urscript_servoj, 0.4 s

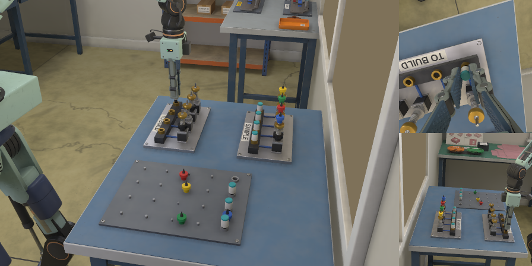R joints -57 47 -8 85 8 48 39, 388 444 69, 1 0 -100, -13 99 0, 15. Torso joints 397. Base. Camera 863 -750 673, -27 82 -51, 95 31 0
servoj([-0.9887, 0.8269, -0.1421, 1.4880, 0.1353, 0.8311, 0.6747])
rq_move(227)
set_torso([0.397])
set_base([0.000, 0.000, 0.0000])

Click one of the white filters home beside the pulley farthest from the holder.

servoj([-0.9872, 0.8479, -0.1392, 1.4852, 0.1369, 0.8120, 0.6744])
rq_move(255)
